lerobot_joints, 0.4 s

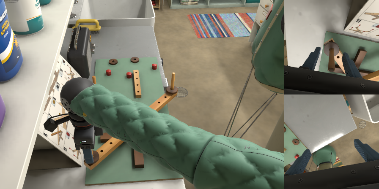R joints 110 59 -106 109 -80 87 -131, 733 -331 270, 0 0 -100, 0 -100 0, 110. L joints 107 81 -114 108 90 -82 44, 653 587 140, 0 0 -100, 31 -95 0, 56. Torso joints 704. Camera 399 1017 769, 17 -73 -66, -97 -24 1
{"right_j1.pos": 109.5, "right_j2.pos": 58.6, "right_j3.pos": -105.8, "right_j4.pos": 109.2, "right_j5.pos": -80.5, "right_j6.pos": 87.5, "right_j7.pos": -131.0, "right_grip.pos": 100, "left_j1.pos": 106.6, "left_j2.pos": 81.3, "left_j3.pos": -113.8, "left_j4.pos": 108.3, "left_j5.pos": 89.7, "left_j6.pos": -81.9, "left_j7.pos": 44.4, "left_grip.pos": 51, "t1.pos": 704.1}

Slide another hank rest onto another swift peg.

{"right_j1.pos": 109.5, "right_j2.pos": 58.6, "right_j3.pos": -105.8, "right_j4.pos": 109.1, "right_j5.pos": -80.4, "right_j6.pos": 87.5, "right_j7.pos": -131.0, "right_grip.pos": 100, "left_j1.pos": 112.7, "left_j2.pos": 81.2, "left_j3.pos": -113.1, "left_j4.pos": 109.4, "left_j5.pos": 92.7, "left_j6.pos": -88.0, "left_j7.pos": 45.4, "left_grip.pos": 51, "t1.pos": 703.4}
